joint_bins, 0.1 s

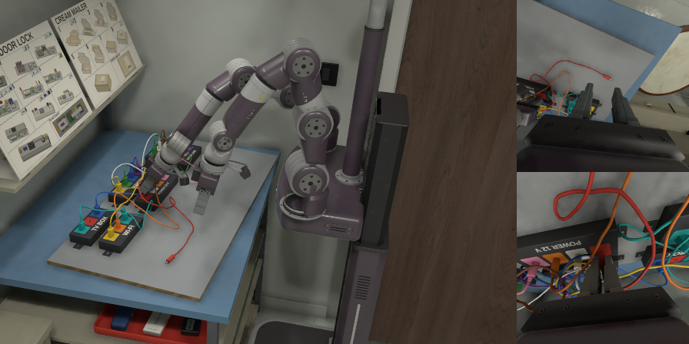R joints -31 52 5 87 -65 20 95, 579 41 80, 54 -5 -84, 9 100 0, 11. L joints 17 1 3 142 8 20 -19, 332 264 202, 24 2 -97, -10 100 0, 36. Torso joints 746. Base. Camera -16 1504 1074, 13 -85 -51, -98 -19 6

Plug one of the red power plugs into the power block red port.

128 129 128 127 129 127 127 5 128 128 128 128 128 128 128 96 128 128 128 128
